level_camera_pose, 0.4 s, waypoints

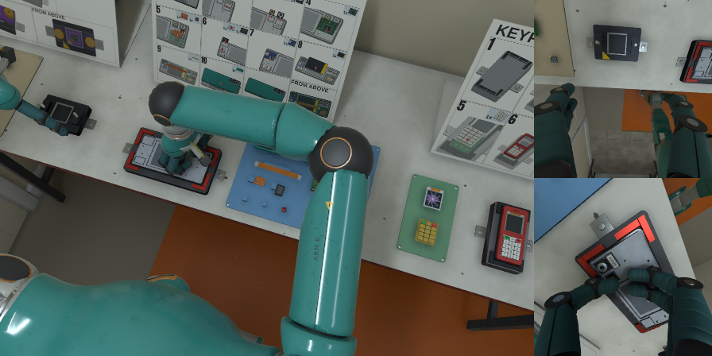R -173 920 366, -3 100 -1, -72 -3 -69, 10, tips 0 -13 127, 12 14 131, -12 14 130. L -472 804 398, 1 100 1, 96 -1 -29, 126, tips 0 75 145, 12 -74 147, -12 -74 147. Base. Camera 1794, -1 94 33, 100 1 0
R457730341497600499428497431010t500500500i500500500m500500500 L382701350501600501596499471126t500500500i500500500m500500500 B500500500

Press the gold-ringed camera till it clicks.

R457733341498600498427497431013t500497504
